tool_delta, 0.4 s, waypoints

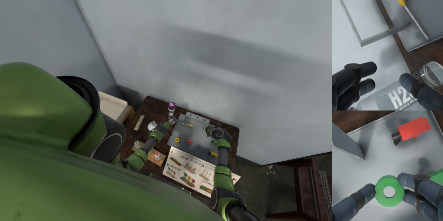R 347 930 351, 23 94 25, 73 0 -68, 26, tips 0 -22 145, 12 20 146, -12 23 146. L 61 915 459, 63 38 68, -54 84 3, 28, tips 0 23 145, 12 -22 147, -12 -22 146. Base. Camera 1043, 0 86 52, 100 0 0

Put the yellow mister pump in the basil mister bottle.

R500500500500500500485t500516495i500487496m500484495 L573495540506543580501t500500500i500500500m500500500 B500500500
